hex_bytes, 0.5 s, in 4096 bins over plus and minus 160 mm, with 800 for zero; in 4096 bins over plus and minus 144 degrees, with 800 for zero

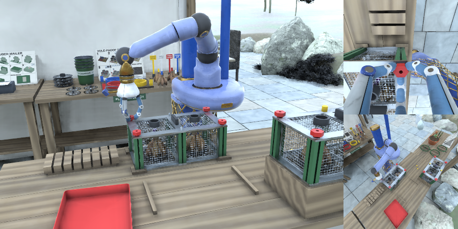R -186 424 1208, 1 100 0, 26 0 97, 23, tips 0 -19 145, 17 10 145, -17 10 146. Base. Camera 584, -1 33 94, 100 3 0

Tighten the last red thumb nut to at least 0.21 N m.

7FC7F97FE8008019D8D418006D58A29788DE90F67E8DC90F800800800
